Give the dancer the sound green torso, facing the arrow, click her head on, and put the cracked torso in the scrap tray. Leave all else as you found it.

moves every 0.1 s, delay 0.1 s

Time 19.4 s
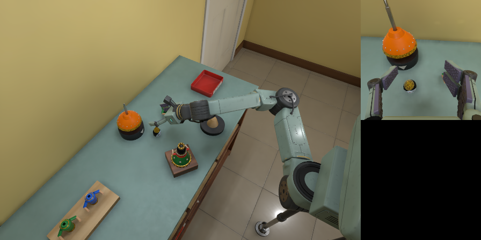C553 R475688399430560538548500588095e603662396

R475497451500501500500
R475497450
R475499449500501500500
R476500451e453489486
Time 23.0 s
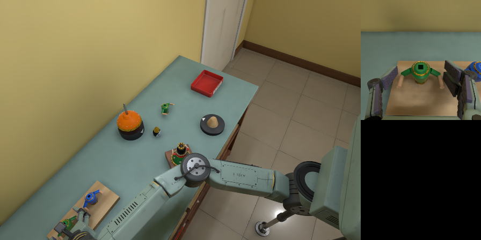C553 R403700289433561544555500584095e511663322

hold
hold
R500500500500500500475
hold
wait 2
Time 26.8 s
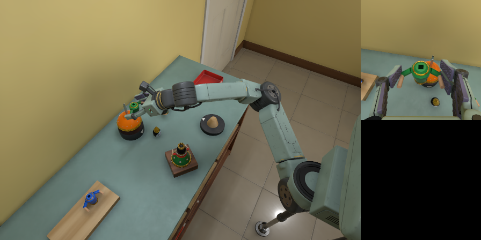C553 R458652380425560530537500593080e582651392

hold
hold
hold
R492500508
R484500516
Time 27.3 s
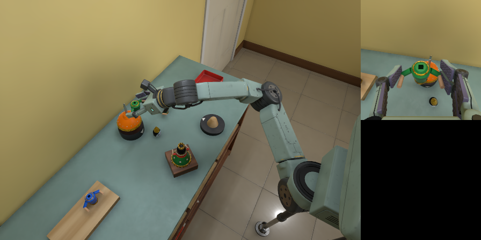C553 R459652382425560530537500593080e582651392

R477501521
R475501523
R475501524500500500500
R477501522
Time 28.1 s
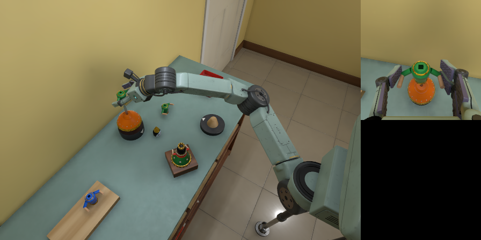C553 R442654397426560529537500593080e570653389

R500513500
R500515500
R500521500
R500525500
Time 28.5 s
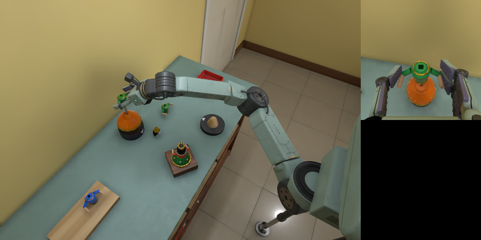C553 R442659398425560529537501593080e571656390

R500527500
R500526500
R500520500
R500514500
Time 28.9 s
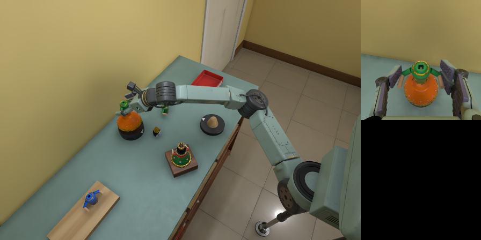C553 R442670398425560529537501593080e573662392

R500507500
hold
hold
R500500500500500500512
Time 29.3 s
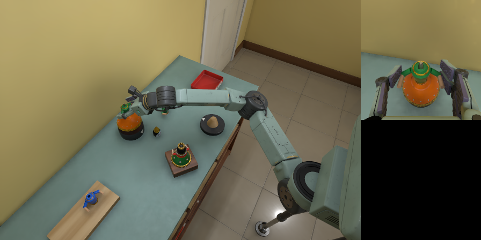C553 R442674398425560529537501593080e573664392

hold
hold
hold
hold
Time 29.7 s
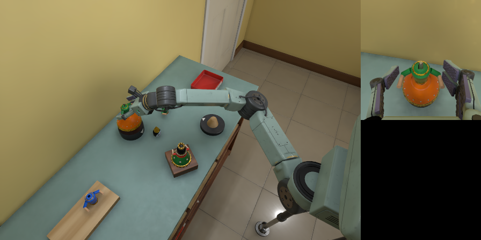C553 R442674398425560529537501593091e573664392

hold
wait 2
R508494497
R517488494500500500466
R528482490
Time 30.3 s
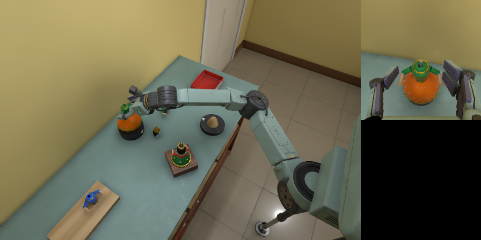C553 R444672397425560529537501593092e574663393

R535484488
R538500489500500499500
R538519491499500498500
R538530492499500497500
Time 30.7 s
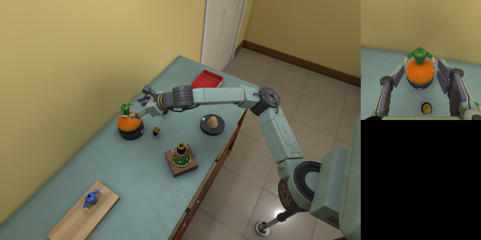C553 R459669392425560529537500593066e585661395

R537533492
R537534492499500498500
R536533493499500497500
R534531493499500497500
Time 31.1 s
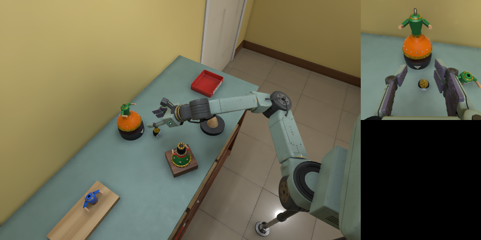C553 R473681389427562529537500593058e600669397

R530528493
R524523495499500498500
R516515497
R508508498
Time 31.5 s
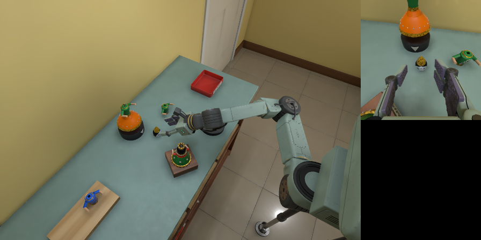C553 R486693386429564529537500593058e612676396

hold
hold
hold
R494506503
R487513505
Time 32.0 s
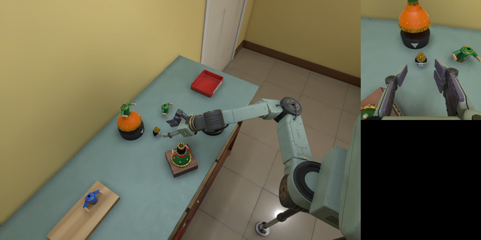C553 R487695386429564528537500593058e614677396

R481518507
R480518508
R481517507
R484515506500501500500
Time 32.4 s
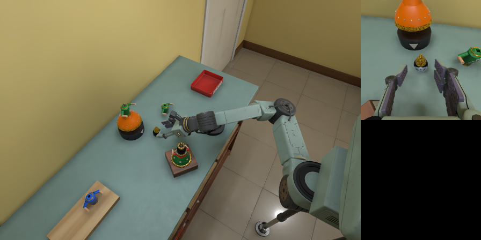C553 R482700388429565528537500593058e609680397

R487512505
R490509504
R495505502
hold
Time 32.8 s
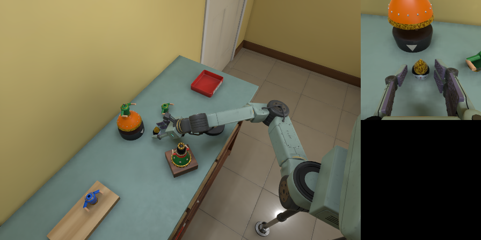C553 R475706391429565529538500593058e604683397

R500500500
hold
R500500500500500500468
hold
hold
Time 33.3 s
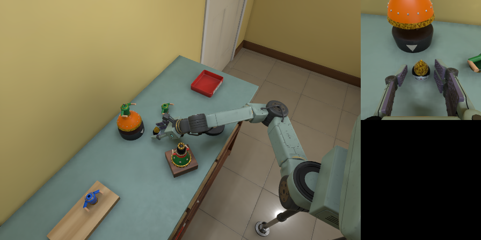C553 R474707391429565529538500593057e603683397

hold
hold
hold
hold
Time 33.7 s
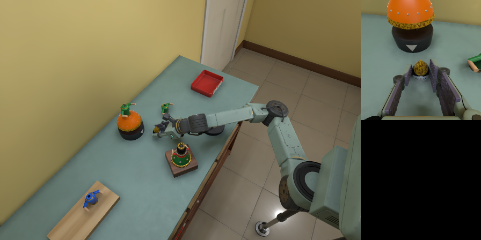C553 R474707391429565529538500593037e603683397

hold
hold
hold
R500488500e501489501
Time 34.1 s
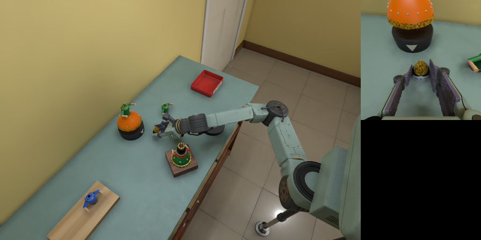C553 R474707391429565529538500593037e603683397

R499475500
R496464500
R492459500
R488453500
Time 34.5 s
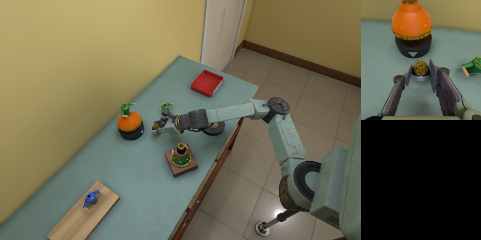C553 R474700391429565529538500592037e602677397

R486449500
R484447501
R484445501
R485448501
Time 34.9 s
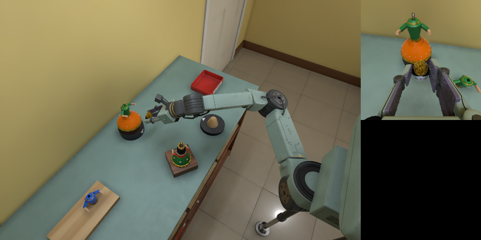C553 R468677391429565529538500593037e594664396

R486452500
R488462500
R492475500
R496488501500500501500
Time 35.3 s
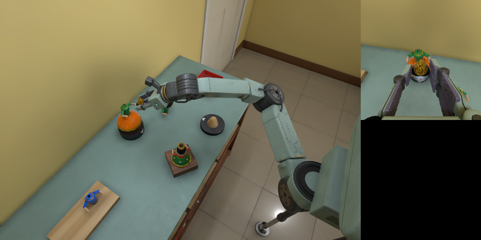C553 R462657391430565529538500593037e586653393

hold
hold
hold
hold
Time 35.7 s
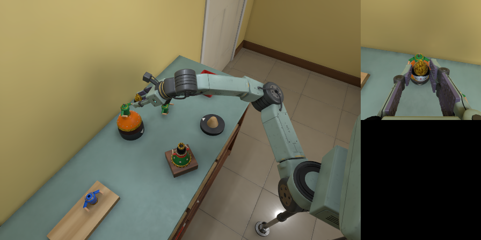C553 R461654392429564529538501593037e585652393

R490500503
R479500507
R470501509500499500500
R468502510
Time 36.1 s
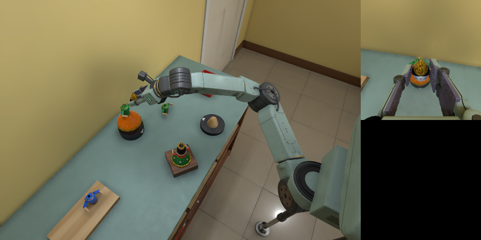C553 R457654393429565528538501593037e581652392

R471502509
R477504507
R486506504
R494509501
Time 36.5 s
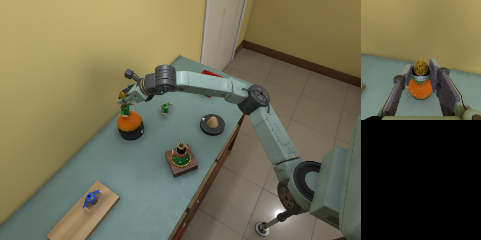C553 R444656397429565528537501593037e570652389

R499510500
R500511500
R500509500
R500509500
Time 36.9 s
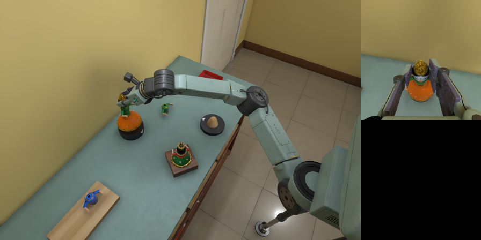C553 R443659397429564528537501593037e570654390

R500510500
R500512500
R499511500
hold
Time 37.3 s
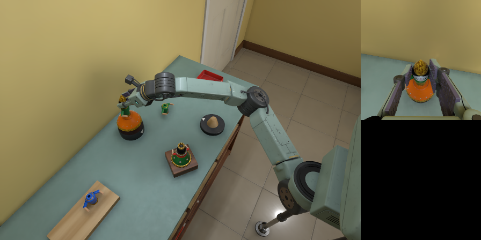C553 R443662397428563528537500593037e571655390

hold
R499503500
R500500500
R500499500
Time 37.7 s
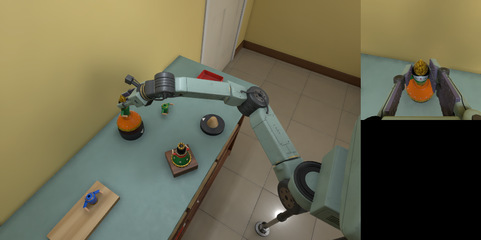C553 R443661397428564528537500593037e571655390

hold
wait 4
R500498500
hold
hold
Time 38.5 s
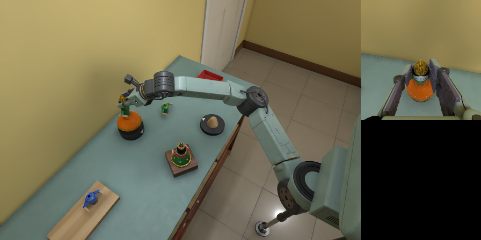C553 R443661397429564528537501593037e570655390

R501498500501500500518
hold
hold
R500501500
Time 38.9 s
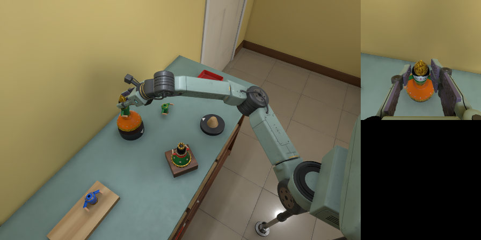C553 R443661397429564528537500593046e570654390

hold
hold
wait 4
R500501500
hold
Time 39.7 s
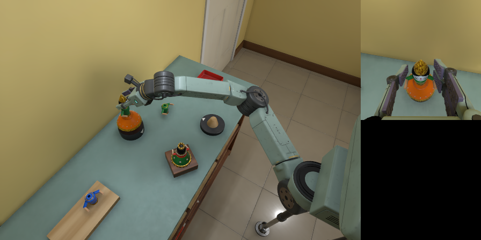C553 R443661397429564528537500593055e570654390

hold
hold
R508493497
R518486494500500500540
R530482494
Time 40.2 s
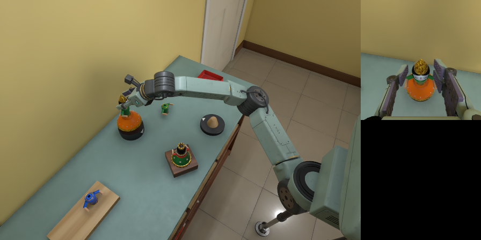C553 R444660397429564528537500593055e571654390

R538487497
R538505507499501500500
R536525517499502500500
R534536523500503500500
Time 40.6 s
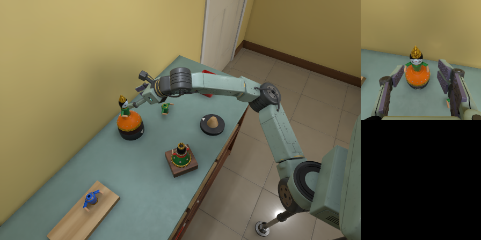C553 R457655395429564529537500593072e584653393

R533536523
R533536522500502500500
R533536523500502500500
R533535522500503500500
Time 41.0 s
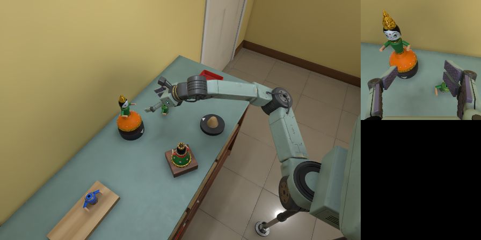C553 R473671405429563532541500591095e601664396

R533535522500503500500
R532534522
R529532520500502500500
R523524515
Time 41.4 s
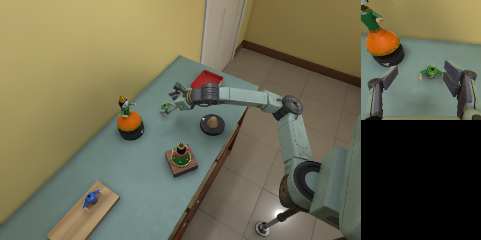C553 R486684414430563534544500590095e616675396

R515516509500501500500
R508509506
hold
hold
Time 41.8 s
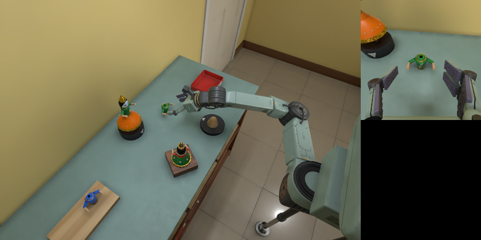C553 R495694419430562536546500589095e624681394

hold
R494506503
R487512506
R482517508
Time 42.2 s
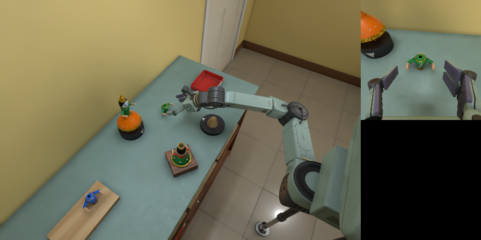C553 R494694420431562536546500589095e623682394

R480518509
R482517509
R485514508
R488511506
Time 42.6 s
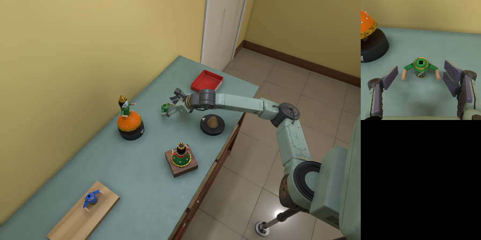C553 R486702424431563536546500589095e616685395

R490509504
R494505503
hold
hold
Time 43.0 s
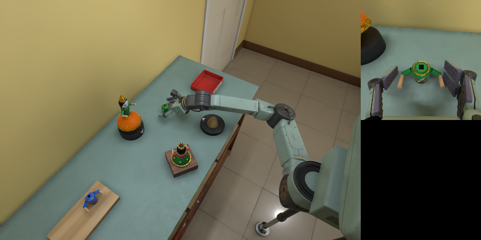C553 R482706426431563536546500589095e612687396

hold
R500500500500500500476
hold
hold
hold
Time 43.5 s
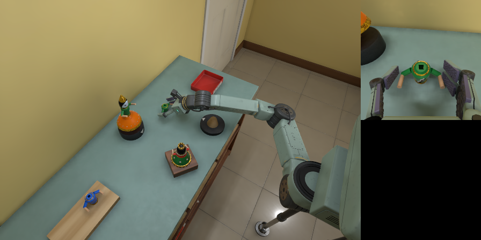C553 R482706426431563536546500589092e612687396

hold
hold
hold
hold
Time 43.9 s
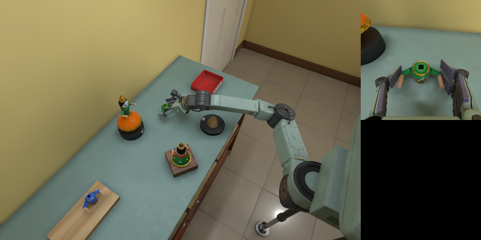C553 R482706426431563536546500589081e612687396

hold
hold
R500490500
R502479502
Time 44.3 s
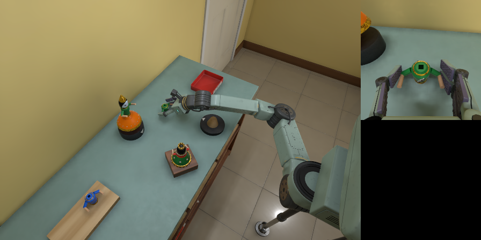C553 R482706426431563536546500589080e612687396

R511475507500501500500
R521479513
R532484520500501500500
R539490525500502500500
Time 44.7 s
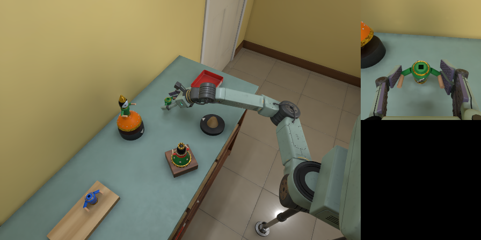C553 R488696429431562537547500588080e615682396

R542493527
R542494527500502500500
R542494526500502500500
R543494526500502500500
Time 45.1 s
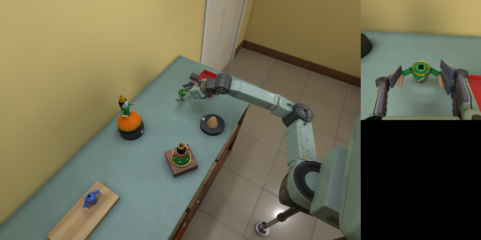C553 R503693439432562538549500587080e628683392

R542494526500502500500
R541495527500502500500
R542495527500502500500
R543495527500502500500
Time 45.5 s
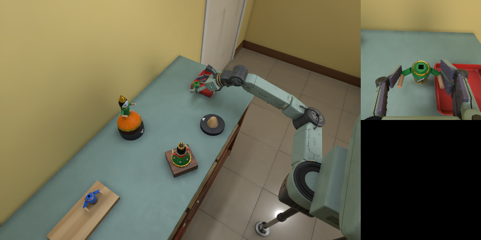C553 R522691450433562540551500586080e639684388

R539495525500502500500
R536496523500502500500
R528497517
R520498512501501500500
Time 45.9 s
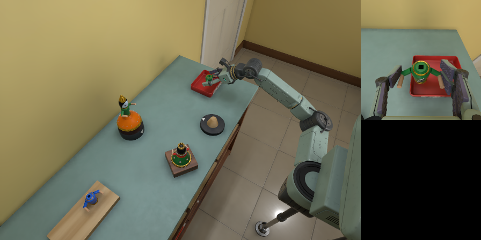C553 R540689462434562542554500584080e646685384

R510499506
R503500502500501500500
hold
hold
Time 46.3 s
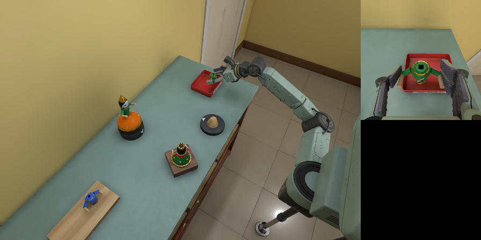C553 R544688464434561543555500584080e648685383

hold
hold
R498503509
R496508518
R495512527500499499500
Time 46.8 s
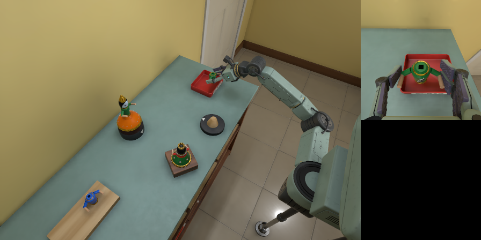C553 R543689466434562543554500584080e647685383

R495515530
R496519524500500500500
R497523514
R499522507
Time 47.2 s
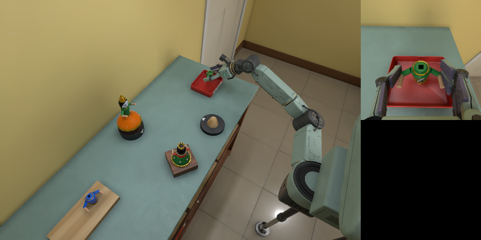C553 R542696477434562542553500585080e639686387

R500519502
R501514500
R501511500
R500506500
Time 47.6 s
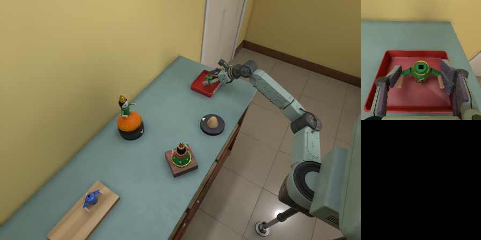C553 R542704478434562543554500584080e639691387

hold
hold
R500500500500500500512
hold
hold
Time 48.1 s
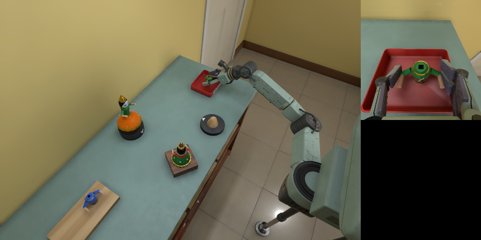C553 R542705478434562543554500584080e639692386

hold
hold
hold
R500499499
R502491498
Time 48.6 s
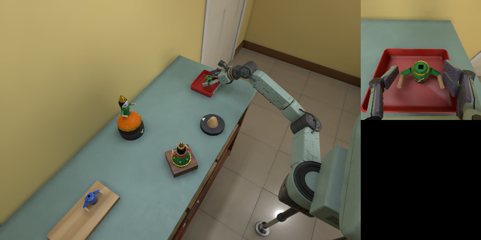C553 R542705478434562543554500584092e639692386

R506481497
R510469495
R513462492500500500528
R517459489
